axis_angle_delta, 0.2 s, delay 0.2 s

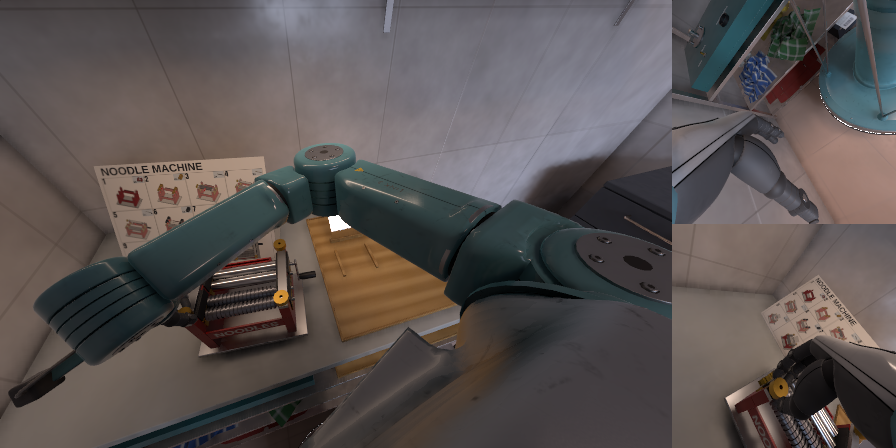R 437 40 971, 0 0 -100, 99 -10 0, 18, tips 1 31 122, 25 62 125, 5 65 126. L 25 336 610, -38 27 -89, -88 21 43, 96, tips 15 12 123, 21 -106 124, 4 -106 125. Base. Head -41 45. Camera 133 -54 1357, 54 -47 -70, -66 -75 0

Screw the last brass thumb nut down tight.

right position: -0.1 0.2 0.1; gripper: 3.7; thumb: 1.1 -1.1 0.2; index: -0.1 0.9 0.1; middle: 0.1 1.0 -0.1
left position: 0.0 0.0 0.0; thumb: 0.0 0.0 0.0
base: 0.0 0.0 0.0
head: 0.1 0.0
